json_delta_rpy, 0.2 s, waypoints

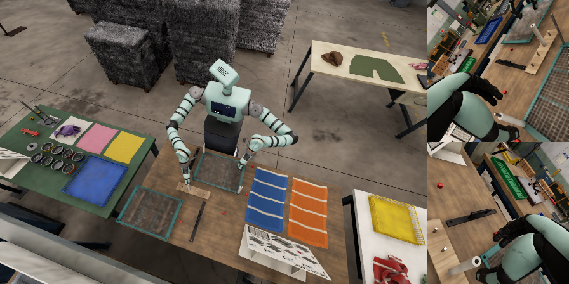R 634 -72 1014, -1 0 -100, 92 39 -1, 46, tips 13 10 104, 18 69 106, 3 69 105. L 450 240 1073, 0 0 -100, -94 33 0, 46, tips 12 -10 105, 18 -69 105, 3 -68 105. Base. Camera 976 190 2125, -51 -15 -85, -31 95 2

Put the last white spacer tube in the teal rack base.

{"right": {"position": {"x": 12.2, "y": 0.5, "z": -30.9}, "rotation": {"roll": -0.2, "pitch": -0.6, "yaw": -1.6}, "thumb": {"thumb_x": 0.1, "thumb_y": -0.2, "thumb_z": 0.0}, "index": {"index_x": 0.0, "index_y": -0.3, "index_z": -0.7}, "middle": {"middle_x": 0.0, "middle_y": -0.2, "middle_z": 0.0}}, "left": {"position": {"x": 0.0, "y": 0.2, "z": -0.1}, "thumb": {"thumb_x": 0.1, "thumb_y": 0.2, "thumb_z": 0.0}, "index": {"index_x": 0.4, "index_y": -0.5, "index_z": -0.2}, "middle": {"middle_x": -0.1, "middle_y": -0.7, "middle_z": -0.1}}, "base": {"forward": -0.1, "left": 0.1, "turn_left": 0.0}}
